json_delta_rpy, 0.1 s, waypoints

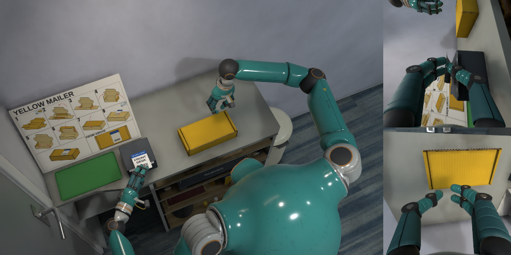R 472 -32 996, 0 13 -99, -3 99 13, 14, tips 0 -16 145, 12 15 146, -12 14 146. L 367 327 948, 70 -71 -1, -1 0 -100, 0, tips 0 4 144, 12 -9 146, -12 -9 146. Base. Camera -247 338 2332, 45 -16 -88, -39 -92 -4

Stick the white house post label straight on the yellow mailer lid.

{"right": {"position": {"x": -0.1, "y": -0.3, "z": -0.2}, "rotation": {"roll": 0.0, "pitch": 0.1, "yaw": 0.5}, "thumb": {"thumb_x": 0.0, "thumb_y": 0.1, "thumb_z": -0.2}, "index": {"index_x": 0.0, "index_y": 0.3, "index_z": 0.1}, "middle": {"middle_x": 0.0, "middle_y": -0.3, "middle_z": 0.1}}, "left": {"position": {"x": 0.7, "y": -30.4, "z": 11.0}, "rotation": {"roll": 0.0, "pitch": 0.1, "yaw": -0.1}, "thumb": {"thumb_x": 0.0, "thumb_y": -7.2, "thumb_z": -3.5}, "index": {"index_x": 0.0, "index_y": 6.7, "index_z": -2.9}, "middle": {"middle_x": 0.0, "middle_y": 6.8, "middle_z": -2.9}}, "base": {"forward": -0.7, "left": 0.2, "turn_left": 0.0}}
